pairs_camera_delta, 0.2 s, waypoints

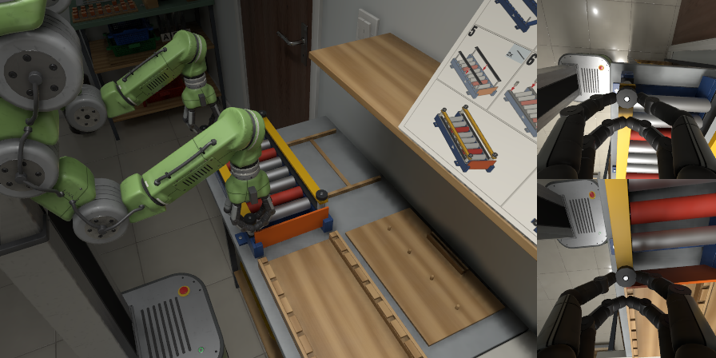R -37 100 906, 6 77 64, 95 -25 21, 22, tips 18 -19 146, 18 19 146, -18 6 141, -18 -7 142. L -189 -147 1181, 8 77 63, 91 -32 28, 24, tips 19 20 147, 18 -20 146, -18 -6 142, -18 7 142. Base. Camera 799, -5 -73 -68

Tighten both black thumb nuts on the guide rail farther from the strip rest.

R: position x=-9 y=+1 z=+0 rotation rx=+0.8 ry=+20.5 rz=+19.2 grip=-15 thumb thumb_x=+0 thumb_y=+13 thumb_z=-5 index index_x=+0 index_y=-20 index_z=-8 middle middle_x=+0 middle_y=-5 middle_z=-2 ring ring_x=+0 ring_y=+6 ring_z=-3 | L: position x=-9 y=+2 z=-1 rotation rx=+1.2 ry=+20.2 rz=+19.3 grip=-15 thumb thumb_x=+0 thumb_y=-13 thumb_z=-5 index index_x=+0 index_y=+19 index_z=-7 middle middle_x=+0 middle_y=+5 middle_z=-3 ring ring_x=+0 ring_y=-5 ring_z=-3 | base forward=+0 left=+0 turn_left=+0.0
